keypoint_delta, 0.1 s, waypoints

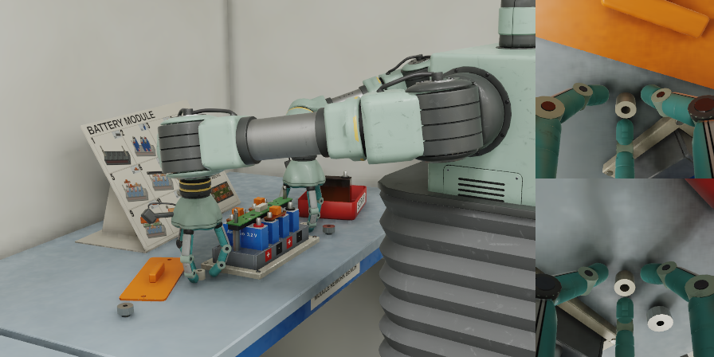R 72 514 1710, 0 100 -1, 98 0 -17, 36, tips 0 -26 147, 22 13 147, -22 13 147. L -142 515 1413, 1 100 0, -65 1 76, 36, tips 0 26 147, 22 -13 147, -22 -13 147. Base. Camera 1392, -1 23 97, 100 2 0

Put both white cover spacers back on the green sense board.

R500500500520499497481499504t500513500i490494500m511494500 L500499500513500485487501516t500487500i489506500m511506500 B499500500
